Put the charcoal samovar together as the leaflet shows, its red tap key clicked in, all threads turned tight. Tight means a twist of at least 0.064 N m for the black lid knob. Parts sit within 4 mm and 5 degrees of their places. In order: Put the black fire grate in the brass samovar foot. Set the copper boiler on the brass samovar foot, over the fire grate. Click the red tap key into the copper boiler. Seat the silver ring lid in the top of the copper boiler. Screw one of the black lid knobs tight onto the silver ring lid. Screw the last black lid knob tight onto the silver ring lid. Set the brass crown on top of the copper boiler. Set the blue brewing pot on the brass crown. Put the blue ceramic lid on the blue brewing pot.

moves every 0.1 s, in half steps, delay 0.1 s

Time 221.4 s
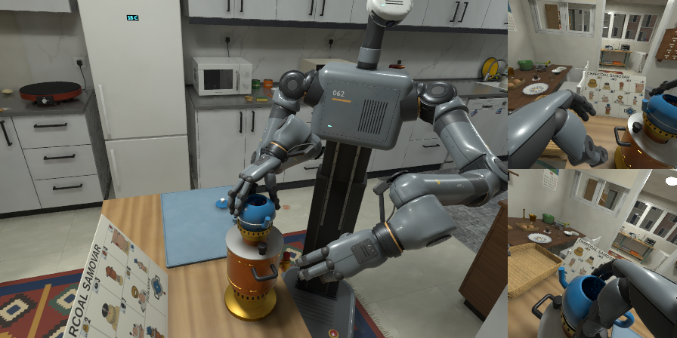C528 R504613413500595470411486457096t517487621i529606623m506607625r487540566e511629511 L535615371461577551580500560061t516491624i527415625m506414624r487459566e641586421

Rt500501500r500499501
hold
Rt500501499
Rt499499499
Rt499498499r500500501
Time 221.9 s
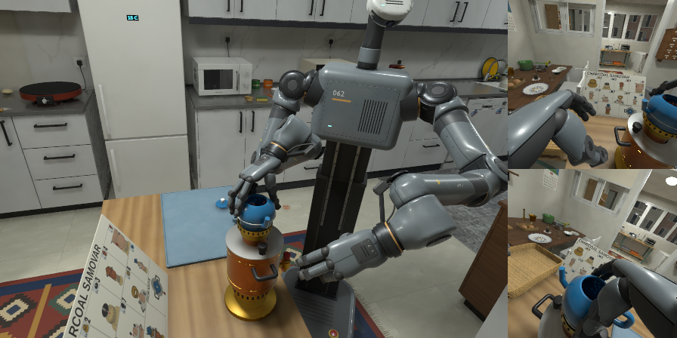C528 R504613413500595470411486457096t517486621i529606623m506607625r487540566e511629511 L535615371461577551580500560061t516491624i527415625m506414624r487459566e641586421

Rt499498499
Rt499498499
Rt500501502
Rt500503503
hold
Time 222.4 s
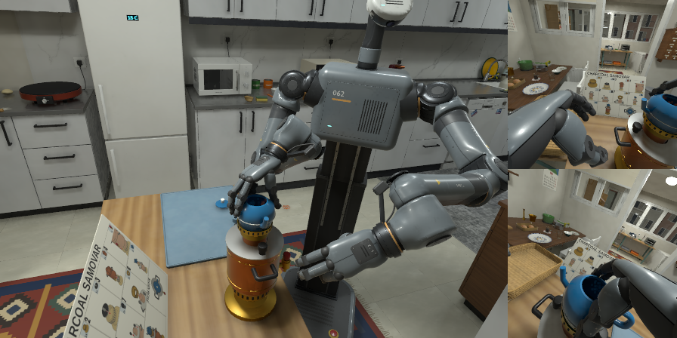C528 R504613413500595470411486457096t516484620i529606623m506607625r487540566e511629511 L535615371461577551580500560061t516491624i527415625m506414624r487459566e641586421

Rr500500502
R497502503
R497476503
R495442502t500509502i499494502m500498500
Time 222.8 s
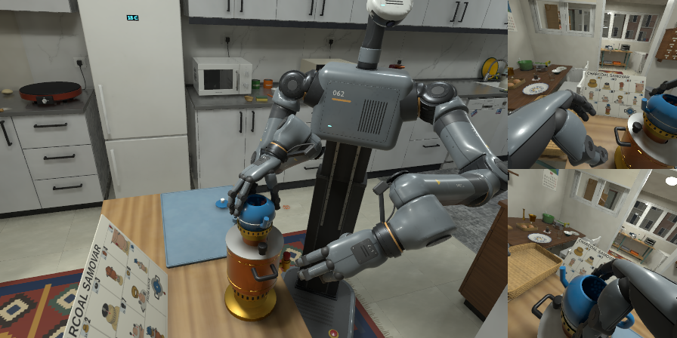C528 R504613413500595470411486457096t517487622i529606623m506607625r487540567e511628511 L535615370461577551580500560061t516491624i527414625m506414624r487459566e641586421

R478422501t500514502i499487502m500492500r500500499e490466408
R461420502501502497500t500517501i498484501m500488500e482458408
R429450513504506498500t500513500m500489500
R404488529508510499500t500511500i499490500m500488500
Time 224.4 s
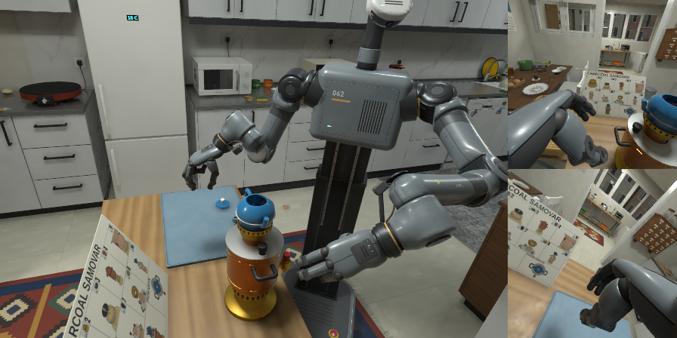C528 R462626460496600497400496491033t517521623i526570624m506572624r487540566e511629540 L535615370461577551580500560061t516491624i527415625m506414624r487459566e641586420

R480576594514520498500i500501501r500500501e520494546
R484576594514520498500t500499500m500501500
R489576594515520500500
R492576593515518500500
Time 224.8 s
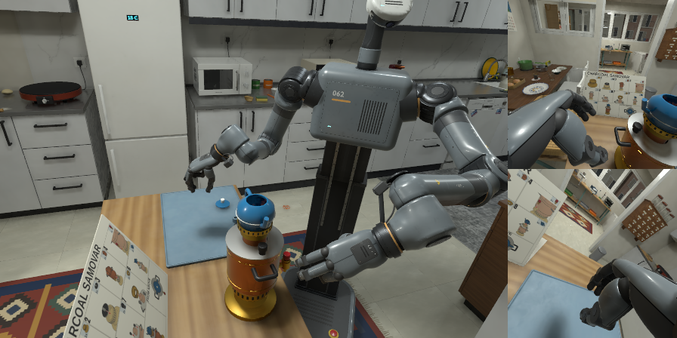C528 R458641480497600508400496506034t517521624i526572625m506572625r487540567e518627555 L535615370461577551580500560061t516491624i527415625m506414624r487459566e641586420

R499574592514518498500
R504576594514518498500e531488530
R510576594513518499500e533484531
R517576593513516499500
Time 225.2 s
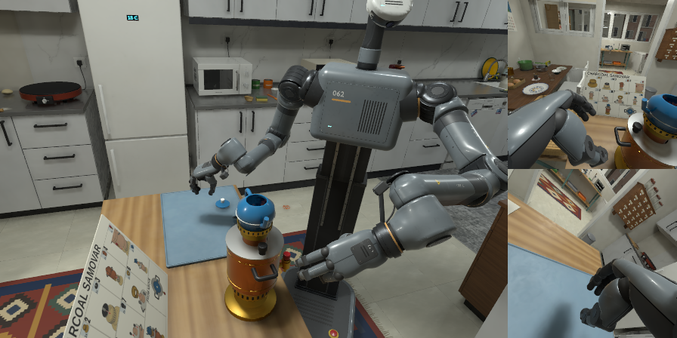C528 R458657500499598519402496519034t517521623i526572625m506572624r487540567e527623567 L535615370461577551580500560061t516491624i527415625m506414624r487459566e641586420

R526572589511514500500
R534566583511512500500e540484522
R539556570508510499500e519478529
R539544555506508499500e509478526
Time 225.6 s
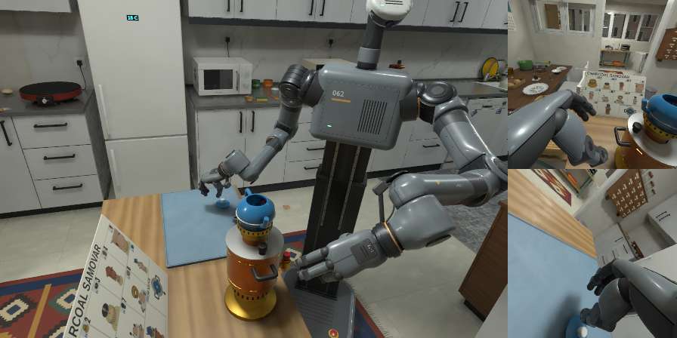C528 R463671519502596527405494530034t517521623i526572625m506572624r487540567e536617575 L535615370461577551580500560061t516491624i527415625m506414624r487459566e641586421

R533532540e513486516
R527522527502502499500e518494505
R515514515
hold
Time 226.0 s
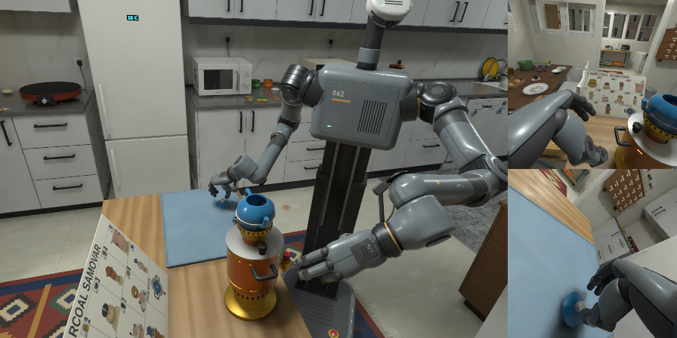C528 R471678528503595530406493533034t517521623i526572625m506572624r487540567e539612581 L535615371461577551580500560061t516491624i527415625m506414624r487459566e641586421

R499504503
hold
hold
hold
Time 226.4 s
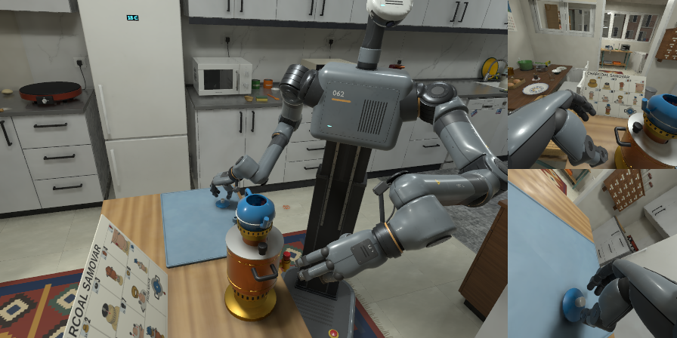C528 R472678529504595530406493533034t517521623i526572625m506572624r487540567e540611582 L535615370461577551580500560061t516491624i527415625m506414624r487459566e641586421

hold
R498502501
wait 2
R499504503
hold
R498508501
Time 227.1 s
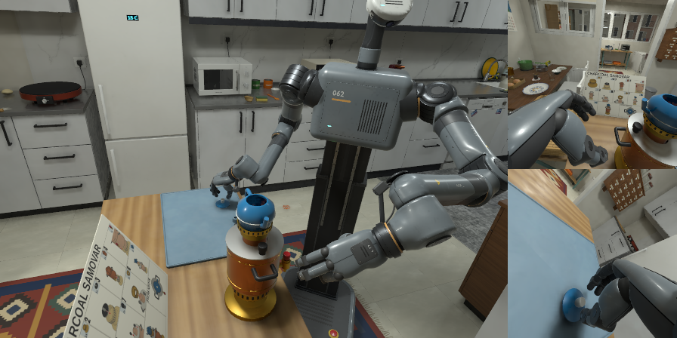C528 R472678528504595530406493533034t517521623i526572625m506572624r487540567e540611582 L535615370461577551580500560061t516491624i527415625m506414624r487459566e641586421

R497516499
R497526497
R497534497
R497536497
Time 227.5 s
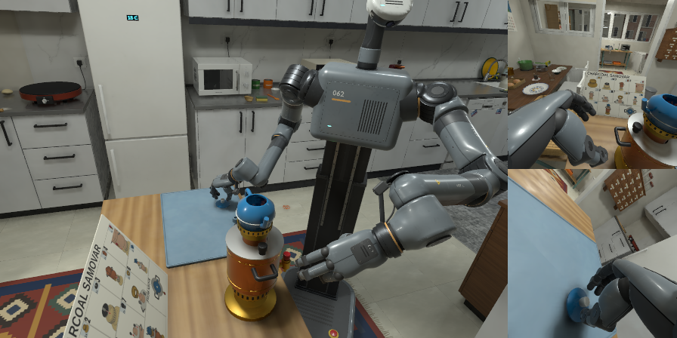C528 R472680528504595530406493533034t517521623i526572625m506572624r487540567e539612581 L535615370461577551580500560061t516491624i527415625m506414624r487459566e641586421

R497530499
R499520503
R499512503
Rt501500501
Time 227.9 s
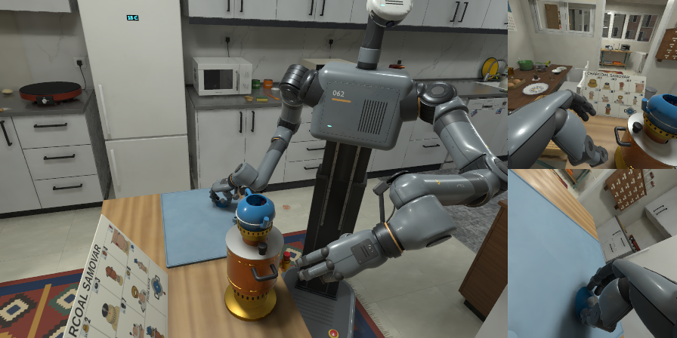C528 R472685527504595530406493533034t516521623i526572625m506572624r487540567e539614579 L535615370461577551580500560061t516491624i527415625m506414624r487459566e641586420

hold
Rt501504501m500496501
Rt501505500m500496500
Rt501506500m500495500
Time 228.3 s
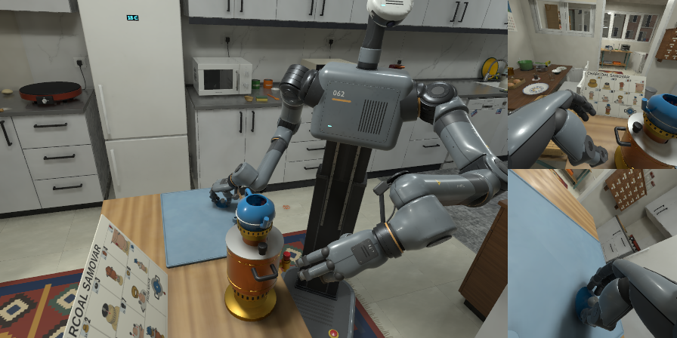C528 R471685527504595530406493533033t515522624i526573625m506571625r487540567e538614579 L535615370461577551580500560061t516491624i527415625m506414624r487459566e641586421

Rt502506500m500494500
Rt502506500
Rt502507500m500495500
Rm500494500
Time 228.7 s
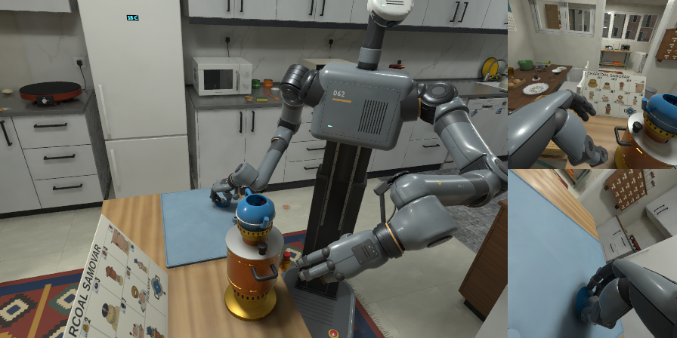C528 R472685527504595530406493533029t515524624i526573625m506565625r487540567e538614579 L535615370461577551580500560061t516491624i527415625m506414624r487459566e641586421

Rt502508499m500499499
Rt502510499m500499499
hold
hold
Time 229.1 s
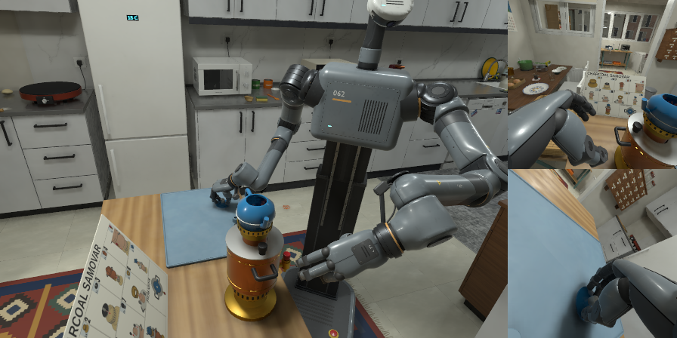C528 R472685527504595530406494533027t515525625i526572625m506565625r487540567e538614579 L535615370461577551580500560061t516491624i527415625m506414624r487459566e641586421

R497512508t502511499
hold
Rt502511499
Rt502512499
hold
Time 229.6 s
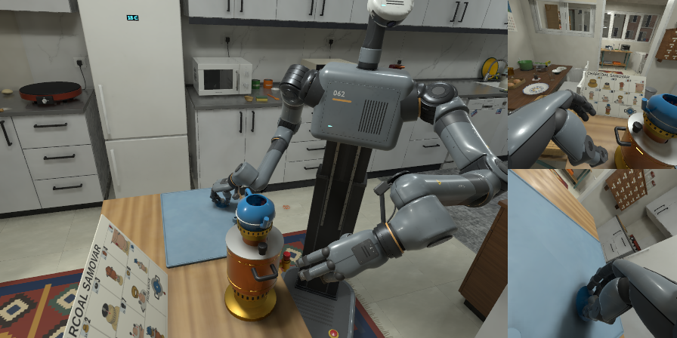C528 R472685527504595530406494533024t514529625i526572625m506565625r487540567e539614579 L535615370461577551580500560061t516491624i527415625m506414624r487459566e641586421

Rt503512499
Rt503510498i500499500
Rt504512496i500496499m500495498r500500499
Rt505516495i500494499m500493497r500500497
Rt505519494i499493499m500491497
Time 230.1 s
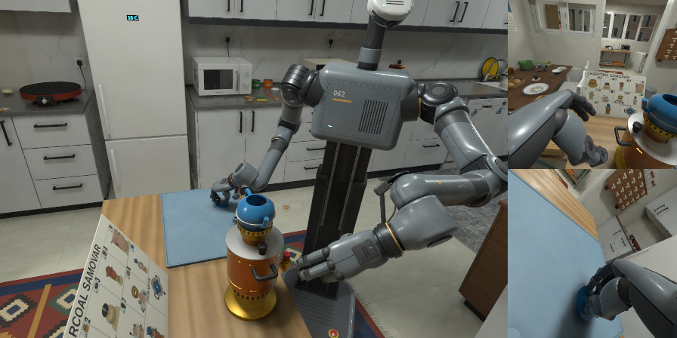C528 R472685527504595530406494533020t513533625i526572625m506566626r487540567e539614579 L535615370461577551580500560061t516491624i527415625m506414624r487459566e641586421

Rt505517495r500500497
Rr500500497
Rm500489496r500500497
Rr500500497
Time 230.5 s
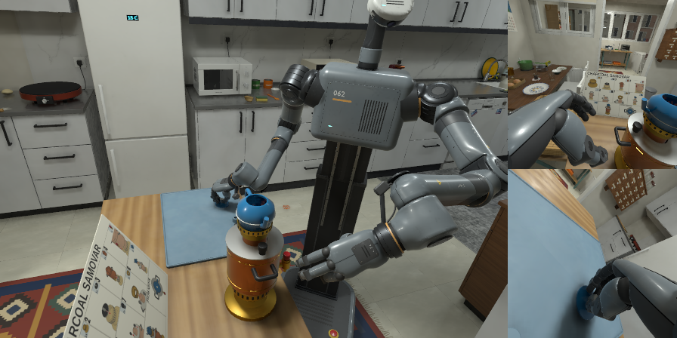C528 R472685527504595530406493533011t514538623i525566624m506567626r487540563e539614579 L535615370461577551580500560061t516491624i527415625m506414624r487459566e641586421

hold
Rr500500497
R492502506
R481478502500498500500
R463454486500492500500t502512496m500489495r500501498e477508493
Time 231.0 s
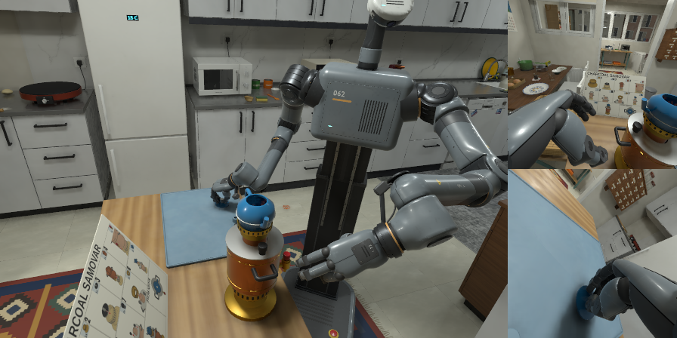C528 R472685527504595530406494533010t515539623i525566624m506566626r487540559e539614579 L535615370461577551580500560061t516491624i527415625m506414624r487459566e641586421

R448440461500482500500t499507498i500501500m500490496e455512487
R445434443500474500500t498507498r500501499e443518479
R453432431500470500500r500502499e442518473
R465430424500466500500t498508497e441518469
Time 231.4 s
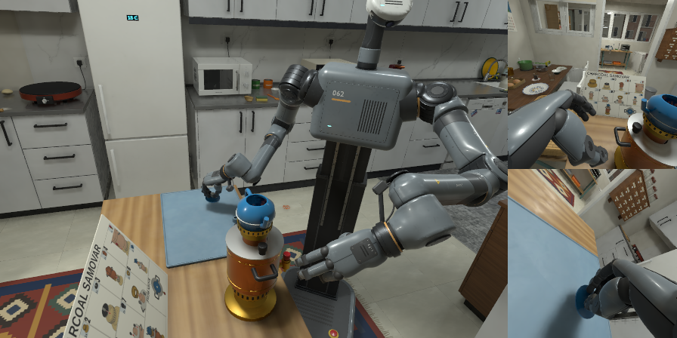C528 R462672519500595530403493522010t517539623i525565624m506566626r487541557e531614579 L535614371461577551580500560061t516491624i527415625m506414624r487459566e641586420

R476430421500464500500t498504498i500502500m500493497e441518465
R486430419500462500500r500500501e439520459
R492430416498462501500e436518454
R496430417497460499500t499506498r500499502
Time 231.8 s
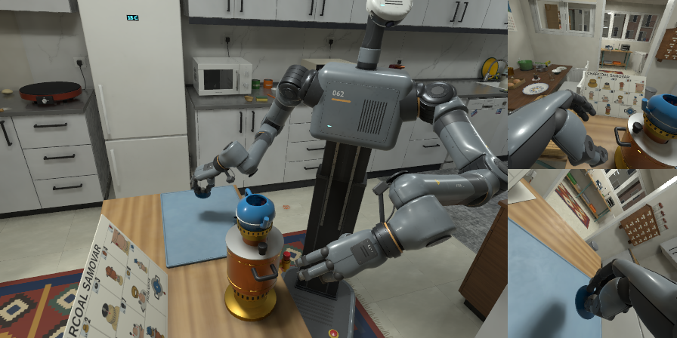C528 R457658504493595530400493499011t516538623i525567624m506566625r486543556e519616575 L535615370461577551580500560061t516491624i527415625m506414624r487459566e641586421

R503430416499458498500
R507432416500458500500
R510434417498458501500
R513434416497458499500e428510420
